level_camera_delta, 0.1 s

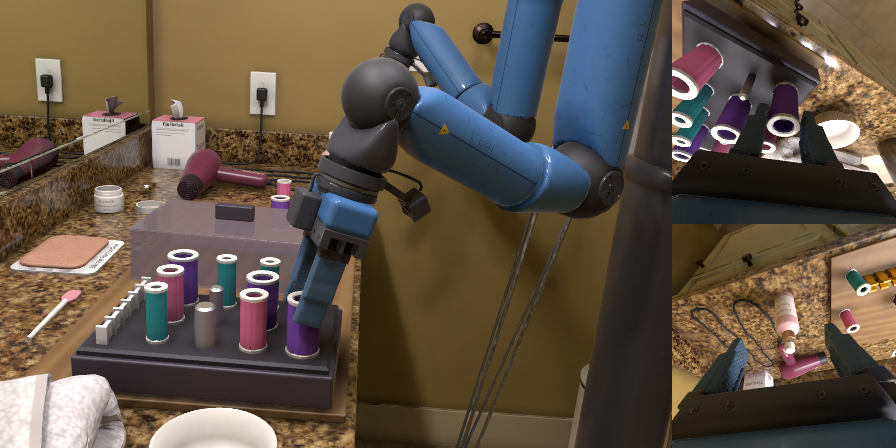R 83 203 1483, -39 92 6, -16 0 -99, 94. L -17 284 641, -29 95 -9, 27 -1 -96, 40. Base. Camera 399, 2 29 96, 100 -6 0

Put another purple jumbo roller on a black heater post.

R500500500 L500500500500500500510 B500500500
